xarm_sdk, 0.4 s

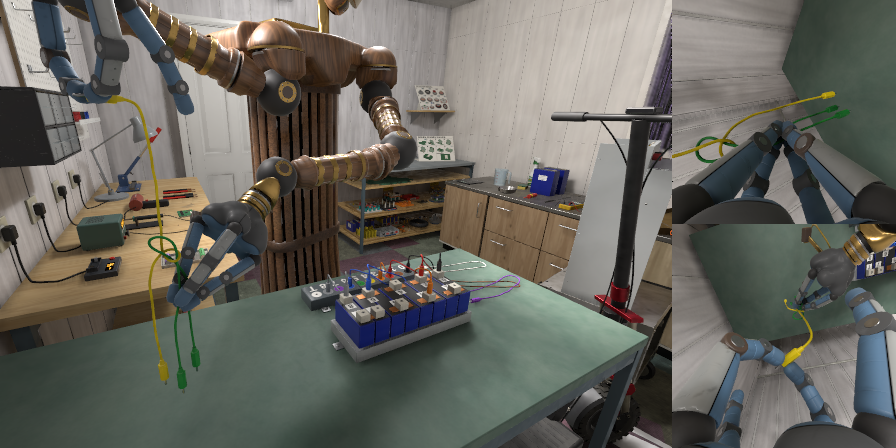R 411 -782 536, 0 0 -100, 99 17 0, 6, tips 0 -12 162, 116 0 177, 0 13 163, -115 0 177. L 412 -716 260, 22 -84 -50, -77 16 -62, 0, tips 0 7 182, 10 -3 184, -1 -13 183, -10 -2 184. Base. Camera 876 -892 529, -62 71 -33, 75 66 1
right.set_servo_cartesian([410.6, -781.9, 536.0, 179.9, 0.2, 99.6])
right.set_gripper_position(27)
right.move_thumb(0.0, -12.5, 162.5)
right.move_index(115.7, -0.5, 176.9)
right.move_middle(0.1, 13.2, 162.6)
right.move_ring(-115.1, -0.1, 177.1)
left.set_servo_cartesian([412.1, -716.1, 259.6, -129.0, -37.7, -139.0])
left.set_gripper_position(0)
left.move_thumb(0.0, 6.9, 182.3)
left.move_index(9.7, -2.6, 183.6)
left.move_middle(-1.3, -12.7, 183.0)
left.move_ring(-9.8, -2.1, 183.7)
base.move(0.0, 0.0, 0.0)

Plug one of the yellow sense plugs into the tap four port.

right.set_servo_cartesian([410.6, -781.9, 536.1, 179.9, 0.3, 99.6])
right.set_gripper_position(0)
right.move_thumb(0.0, -2.9, 155.2)
right.move_index(115.5, -0.5, 177.0)
right.move_middle(-0.4, -2.8, 150.6)
right.move_ring(-115.2, -0.1, 176.8)
left.set_servo_cartesian([411.3, -713.2, 241.6, -130.0, -37.7, -138.4])
left.move_thumb(0.0, -17.0, 168.7)
left.move_index(-23.9, 0.1, 162.9)
left.move_middle(-0.3, 20.2, 161.9)
left.move_ring(23.6, -0.5, 163.7)
base.move(-0.1, 0.3, 0.0)
